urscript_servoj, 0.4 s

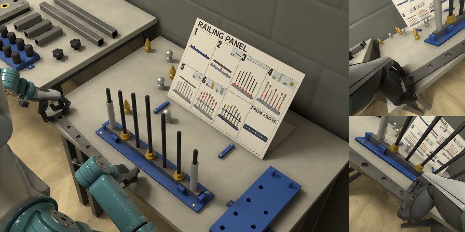R joints 48 24 -73 124 6 -100 83, 423 -51 -3, 1 8 -100, 99 -11 0, 14, tips 17 26 107, 18 67 108, 6 44 70. L joints 92 80 -114 115 50 -23 56, 464 328 -3, -4 -26 -97, -99 11 1, 14, tips 17 -26 106, 17 -67 108, 6 -44 69. Torso joints 217. Base. Camera -40 -687 1117, 51 47 -73, 68 -74 0
servoj([0.8401, 0.4233, -1.2678, 2.1646, 0.1065, -1.7518, 1.4537]) # right
rq_move(217) # right
set_thumb([0.017, 0.026, 0.107]) # right
set_index([0.018, 0.067, 0.108]) # right
set_middle([0.006, 0.044, 0.070]) # right
servoj([1.5993, 1.4018, -1.9915, 1.9999, 0.8682, -0.4046, 0.9761]) # left
rq_move(217) # left
set_thumb([0.017, -0.026, 0.106]) # left
set_index([0.017, -0.067, 0.108]) # left
set_middle([0.006, -0.044, 0.069]) # left
set_torso([0.217])
set_base([0.000, 0.000, 0.0000])

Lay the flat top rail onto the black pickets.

servoj([0.8856, 0.4087, -1.2134, 2.2324, 0.1690, -1.8496, 1.4279]) # right
rq_move(255) # right
set_thumb([0.018, 0.037, 0.103]) # right
set_index([0.020, 0.055, 0.102]) # right
set_middle([0.006, 0.044, 0.065]) # right
servoj([1.6724, 1.4511, -1.9571, 2.0679, 0.9951, -0.4921, 0.8767]) # left
rq_move(255) # left
set_thumb([0.018, -0.034, 0.103]) # left
set_index([0.019, -0.057, 0.104]) # left
set_middle([0.006, -0.044, 0.064]) # left
set_base([0.000, 0.000, 0.0001])
